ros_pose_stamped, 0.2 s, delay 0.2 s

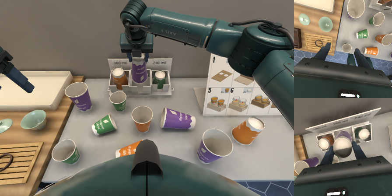R 605 35 234, 42 1 -91, 0 -100 -1, 55. L 356 341 313, 15 -1 -99, 0 -100 1, 76. Base. Head 0 49. Camera 108 0 553, 66 0 -75, 0 -100 0
right_pose: {position: {x: 0.6055, y: 0.0351, z: 0.2340}, orientation: {x: -0.976, y: 0.000, z: -0.217, w: 0.004}}
right_gripper: {position: 0.0552}
left_pose: {position: {x: 0.3555, y: 0.3408, z: 0.3129}, orientation: {x: 0.997, y: 0.001, z: 0.075, w: 0.003}}
left_gripper: {position: 0.0757}
base: {forward: 0.0000, left: 0.0000, turn_left: 0.000}
head: {pan: -0.001, tilt: 0.849}

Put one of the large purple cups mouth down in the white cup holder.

right_pose: {position: {x: 0.6135, y: 0.0328, z: 0.2150}, orientation: {x: -0.976, y: 0.000, z: -0.216, w: 0.004}}
right_gripper: {position: 0.0544}
left_pose: {position: {x: 0.3555, y: 0.3406, z: 0.3130}, orientation: {x: 0.997, y: 0.001, z: 0.075, w: 0.003}}
base: {forward: 0.0000, left: -0.0002, turn_left: 0.000}
head: {pan: -0.002, tilt: 0.848}
